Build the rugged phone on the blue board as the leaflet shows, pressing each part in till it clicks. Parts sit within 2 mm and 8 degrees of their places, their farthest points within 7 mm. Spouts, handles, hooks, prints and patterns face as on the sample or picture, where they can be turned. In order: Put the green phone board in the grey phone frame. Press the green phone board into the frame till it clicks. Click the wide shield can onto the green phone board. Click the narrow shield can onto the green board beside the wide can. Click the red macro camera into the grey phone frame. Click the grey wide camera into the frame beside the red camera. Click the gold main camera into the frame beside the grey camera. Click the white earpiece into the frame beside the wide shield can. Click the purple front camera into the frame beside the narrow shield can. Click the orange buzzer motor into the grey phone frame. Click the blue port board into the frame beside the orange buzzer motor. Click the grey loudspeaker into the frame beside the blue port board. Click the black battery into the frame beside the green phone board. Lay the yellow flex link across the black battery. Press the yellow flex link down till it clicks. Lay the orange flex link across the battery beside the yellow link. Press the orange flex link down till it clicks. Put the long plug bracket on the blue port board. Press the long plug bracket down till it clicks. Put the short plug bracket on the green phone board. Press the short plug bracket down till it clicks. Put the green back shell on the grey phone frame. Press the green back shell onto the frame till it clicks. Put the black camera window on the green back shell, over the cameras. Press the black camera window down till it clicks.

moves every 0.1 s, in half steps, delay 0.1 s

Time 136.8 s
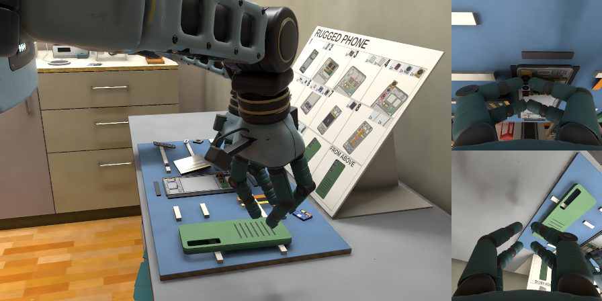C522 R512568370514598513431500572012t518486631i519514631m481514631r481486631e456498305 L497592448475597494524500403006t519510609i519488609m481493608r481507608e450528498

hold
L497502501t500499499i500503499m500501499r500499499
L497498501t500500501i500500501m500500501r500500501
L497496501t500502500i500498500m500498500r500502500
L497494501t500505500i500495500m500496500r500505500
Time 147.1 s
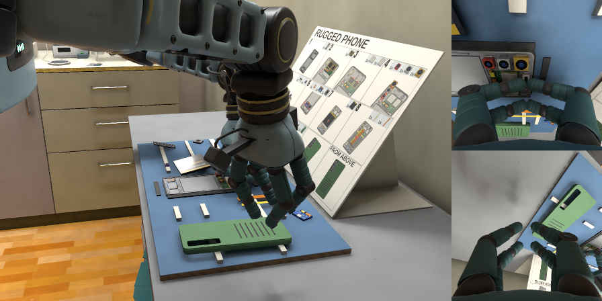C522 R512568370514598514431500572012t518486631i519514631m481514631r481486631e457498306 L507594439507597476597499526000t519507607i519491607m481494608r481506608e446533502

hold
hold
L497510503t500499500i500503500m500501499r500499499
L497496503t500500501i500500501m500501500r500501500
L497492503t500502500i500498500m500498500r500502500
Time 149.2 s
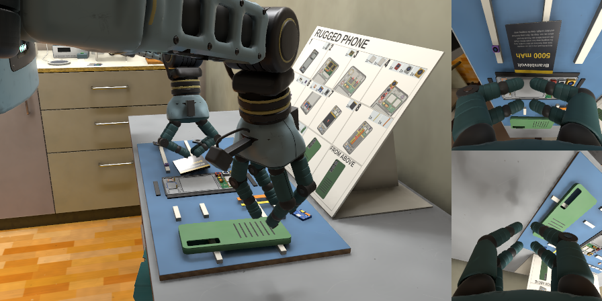C522 R512568371514598514431500572012t518486631i519514631m481514631r481486631e456498305 L477585450508596475597499525007t519511609i519489609m481488609r481511609e430531525

L436500522
L463500511501502503500
hold
L491500501
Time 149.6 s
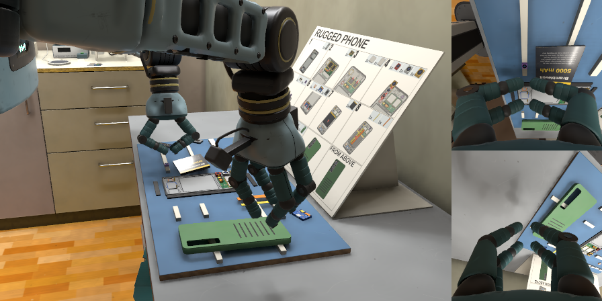C522 R512568371514598513431500572012t518486631i519514631m481514631r481486631e456498305 L468585453507597475597499524007t519511609i519489609m481488609r481511609e422531531

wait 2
L497500501
L497502501
L497510501
L497522501500502500500
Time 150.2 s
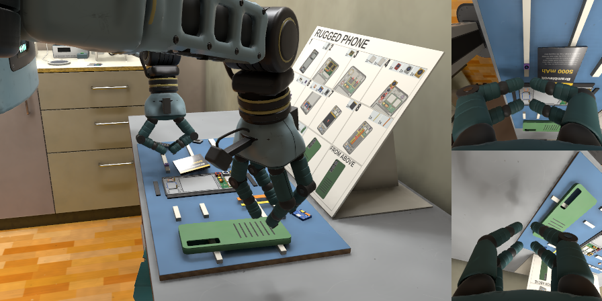C522 R512568371514598513431500572012t518486631i519514631m481514631r481486631e456498305 L467585453506597475597500524007t519511609i519489609m481488609r481511609e422530531

L496530501
L496532501
L496528501
L497524501
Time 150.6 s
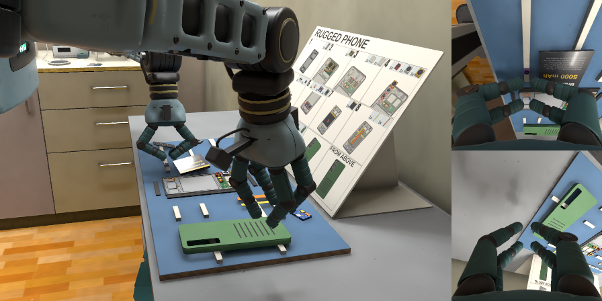C522 R512568371514598513431500572012t518486631i519514631m481514631r481486631e456498305 L467589453506597475597500523007t519511609i519489609m481488609r481511609e421532531

L497516501
hold
hold
hold
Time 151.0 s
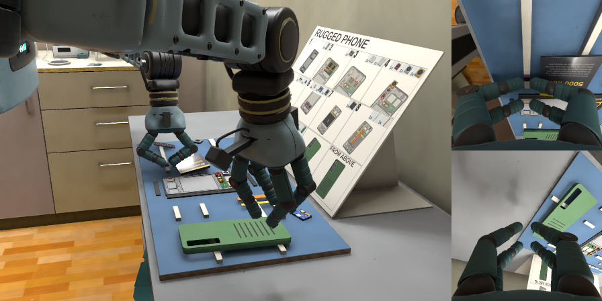C522 R512568371514598513431500572012t518486631i519514631m481514631r481486631e456498305 L467592453506597475597500523007t519511609i519489609m481488609r481511609e421533530

Lt500495500i500505500m500505500r500495500
hold
Lt500495500i500505500m500505500r500495500
Lt500499500i500501500m500501500r500499500
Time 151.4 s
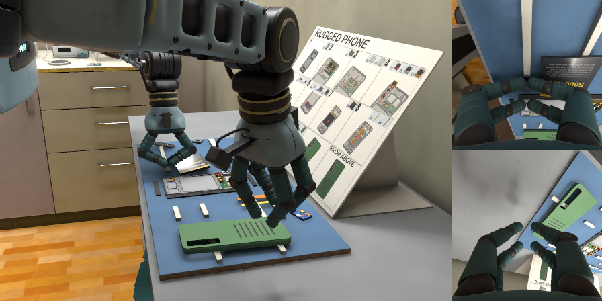C522 R512568371514598513431500572012t518486631i519514631m481514631r481486631e456498305 L467592453506597475597500523000t519508609i519492609m481492609r481508609e421533530

Lt500499498i500503498m500502498r500498498
Lt500498497i500504496r500497497
Lt500497498i500504497m500503498
hold
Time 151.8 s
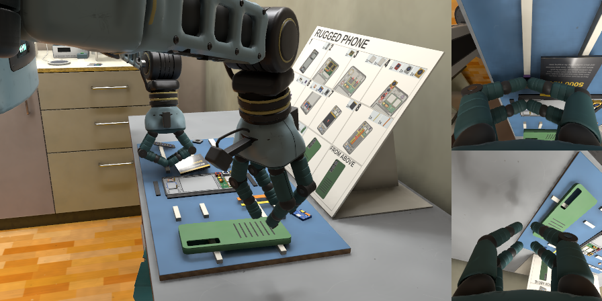C522 R512568371514598513431500572012t518486631i519514631m481514631r481486631e456498305 L467592453506597475597500523000t519508609i519492609m481493608r481506608e421533530

hold
L497490501
L500482500
L508470496
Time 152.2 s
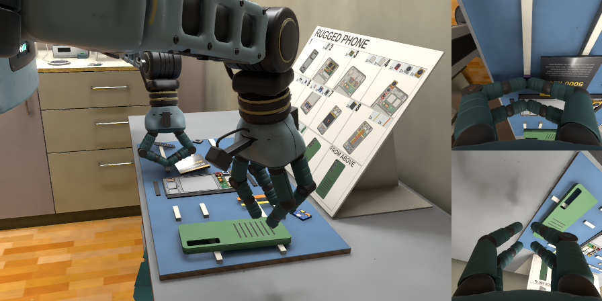C522 R512568371514598513431500572012t518486631i519514631m481514631r481486631e456498305 L467591454506597475597500523000t519508609i519492609m481494608r481506608e421533531

L520466490e524488491
L545472477e543490476
L572482464
L595492452
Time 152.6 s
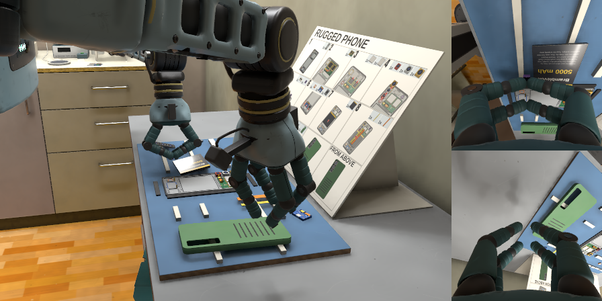C522 R512568371514598513431500572012t518486631i519514631m481514631r481486631e456498305 L471587452506597475597500523000t519508609i519492609m481494608r481506608e424531529

L610496444498498499500
L617498441
L620500439
L617504442501498498500
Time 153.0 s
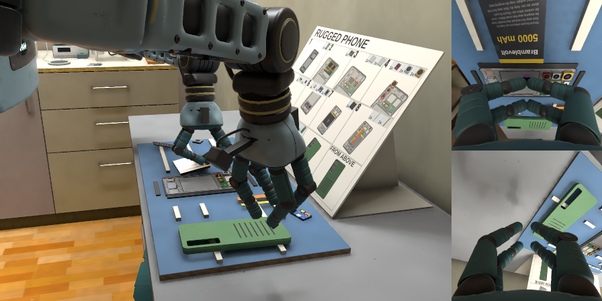C522 R512568371514598513431500572012t518486631i519514631m481514631r481486631e457498305 L491587442505597474597501523000t519508609i519492609m481494608r481506608e439532515

L605510447
L584512459
L559512472
L532508485
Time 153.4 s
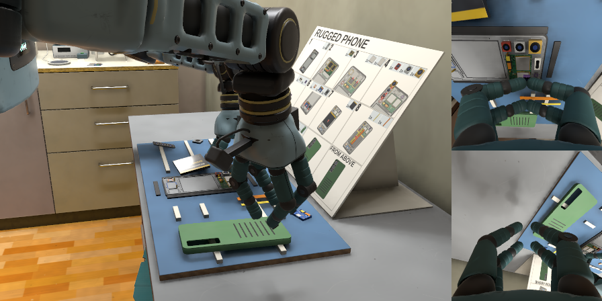C522 R512568370514598513431500572012t518486631i519514631m481514631r481486631e456498305 L505588435505597475597502524000t519508609i519492609m481494608r481506608e446532504

L514504494
hold
hold
hold
hold
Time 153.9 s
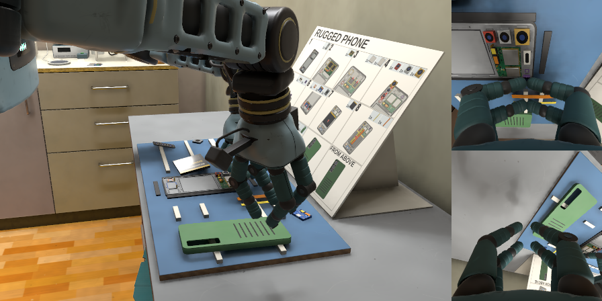C522 R512568371514598513431500572012t518486631i519514631m481514631r481486631e456498305 L508589433506597475597500524000t519508609i519492609m481494608r481506608e448531499

L497504501
L497510501
L497514501
L497516501
L497514501
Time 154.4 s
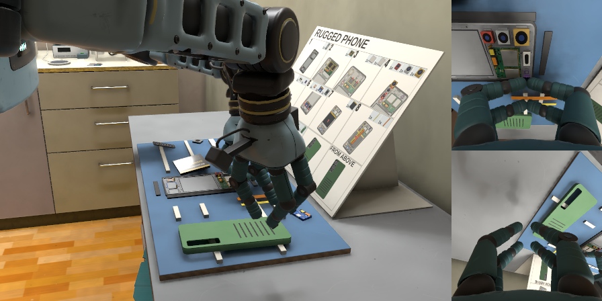C522 R512568370514598513431500572012t518486631i519514631m481514631r481486631e456498305 L508591433506597475597500524000t519508609i519492609m481494608r481506608e448532499

L497510501
L497508501
L497508501
L497508501
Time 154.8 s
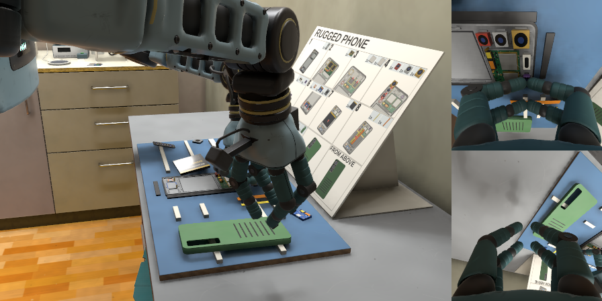C522 R512568370514598513431500572012t518486631i519514631m481514631r481486631e456498305 L508593433506597475597500524000t519507609i519492609m481494608r481506608e448533499

L497510501
hold
hold
hold
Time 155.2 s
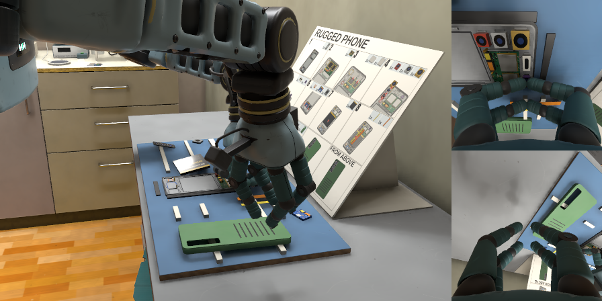C522 R512568370514598513431500572012t518486631i519514631m481514631r481486631e457498305 L508593433506597475597500524000t519507609i519492608m481494608r481506608e448533498

L497502503t500499500i500502499m500501499r500499499
L497498503t500500501i500500501m500500501r500500501
L497496503t500502500i500498500m500498500r500502500
L497494501t500503500i500497500m500497500r500503500
L497492501
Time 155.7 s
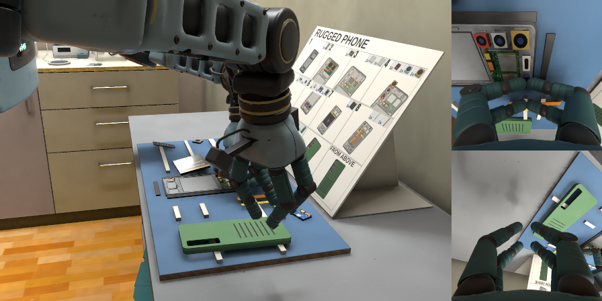C522 R512568370514598513431500572012t518486631i519514631m481514631r481486631e457498306 L508593433506597475597500524000t519508609i519491609m481493609r481507609e448533498

L497488501i500499500m500498500r500502500
L497482501t500501500m500498500
L497476503t500503500i500498500m500496500r500504500
L496470513501504498500
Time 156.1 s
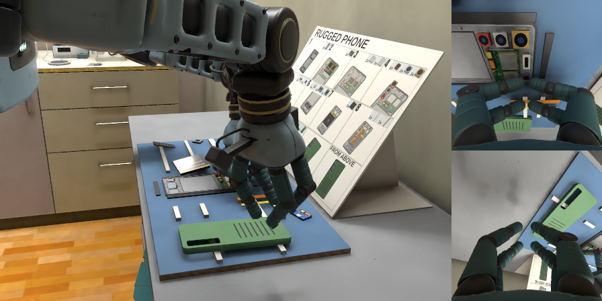C522 R512568370514598513431500572012t518486631i519514631m481514631r481486631e456498305 L508591433506597475597500524005t519511609i519489609m481490609r481510609e448532499

L493468527501510498500
L489476555502520501500
L485484581504530501500
L481492607504538501500
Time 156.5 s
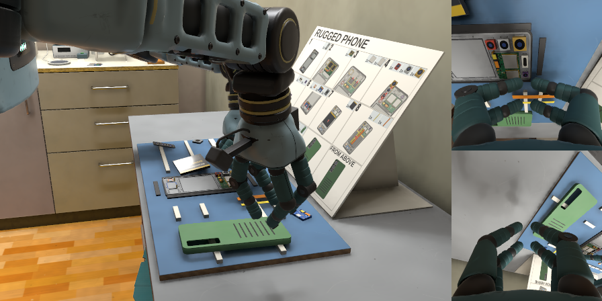C522 R512568370514598514431500572012t518486631i519514631m481514631r481486631e456498305 L507587438505597475598500518010t519513609i519487609m481487609r481513609e447530504

L479496621506544502500
L476500629506546500500
L476500631506548500500
L477502625506546500500
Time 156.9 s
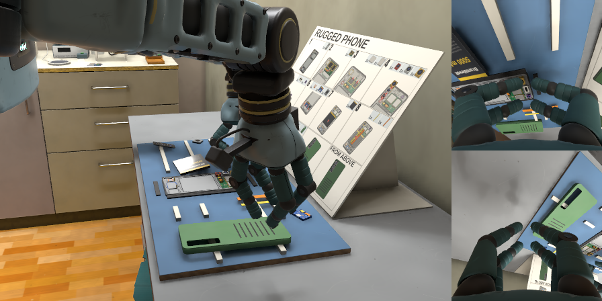C522 R512568371514598513431500572012t518486631i519514631m481514631r481486631e456498305 L505586454500597477600500498010t519513609i519487609m481487609r481513609e443529512

L478502615506542500500
L482504591504534499500
L486504565504524499500
L490502537502514501500
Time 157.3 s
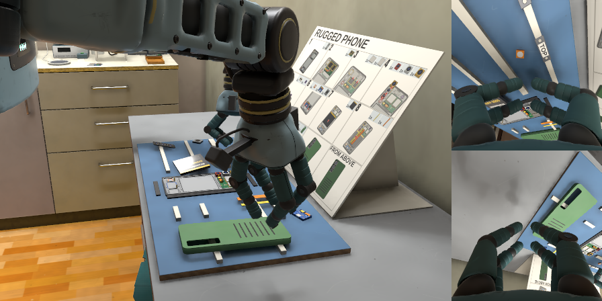C522 R512568371514598513431500572012t518486631i519514631m481514631r481486631e456498305 L501587474495598481596499473010t519513609i519487609m481487609r481513609e436526522

L495500517
hold
hold
hold
